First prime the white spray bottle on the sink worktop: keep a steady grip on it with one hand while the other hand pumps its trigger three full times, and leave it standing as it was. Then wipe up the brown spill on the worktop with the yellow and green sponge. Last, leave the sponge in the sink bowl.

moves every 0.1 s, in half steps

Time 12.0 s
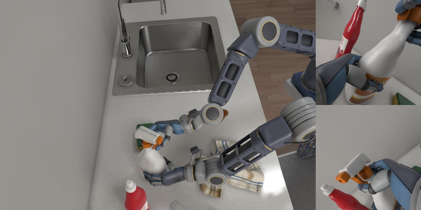C549 R479693374442514420421510560043t511516604i518572607m503571605r489574602e574651453 L478729374426521564566500575065t513499605i517420606m503420605r489421602e589667372

Rt504525493m500482497r500491500
Rt504520495i500491499m500487498r500494500
Rt501507499i500497500m500496499r500498500
Rt500499500i500502501m500502500r500502500
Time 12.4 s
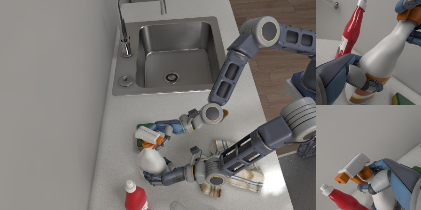C549 R479693375442514420420510560046t511513604i518571607m503571605r489573602e574651453 L478729374426521564566500575065t512499605i517420606m503420605r489421602e589667372

Rt500498500i500503501m500504500r500504500
Rt500499500i500502501m500504500r500505500
Rt501486499i500510498m500513499r500513500
Rt501486499i500513497m500513499r500513499
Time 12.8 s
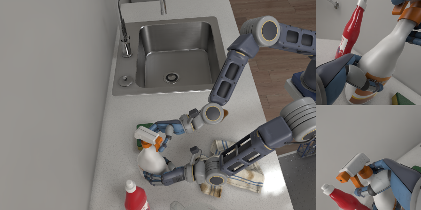C549 R480692374442514420420511560069t512500605i518580607m503582605r489584603e574651453 L478729374426521564566500575065t513499605i517420606m503420605r489421602e589667372

Rt502486499i500512497m500508500r500506499
Rt501497500i500506498m500499500r500498500
Rt500502500i499500500
Rt500504501i500496501r500497500
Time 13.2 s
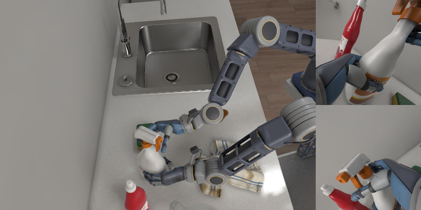C549 R479693374442514420420511560081t513493604i517589604m503584605r489585602e574651453 L478729374426521564566500575065t513499605i517420606m503420605r489421602e589667373

Ri500495501
hold
Rt500503500i500495500m500495500r500494500
Rt500504500i500495500
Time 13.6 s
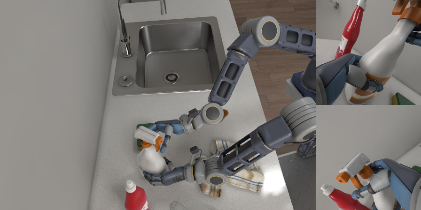C549 R479693374442514420420511560072t513496605i518581605m503581605r489581602e574651453 L478729374426521564566500575065t513499605i517420606m503420605r489421602e589667373

Rt500504500i500495500m500495500r500494500
Rt500504500i500495500m500495500r500494500
Rt500503500i500495500m500495500r500494500
Rt500503500i500495500m500495500r500494500
